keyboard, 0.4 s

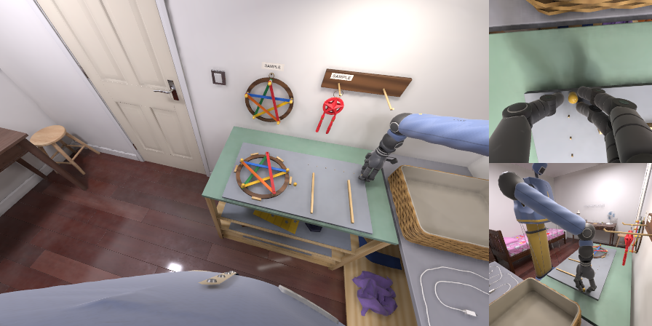R 663 848 595, 0 100 0, -39 0 -92, 22, tips 0 -23 177, 15 22 178, -15 21 178. Base. Camera 886, 0 78 62, 100 1 0

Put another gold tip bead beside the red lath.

> x9 thumb 0 5 -1 index 0 -4 0 middle 0 -4 0
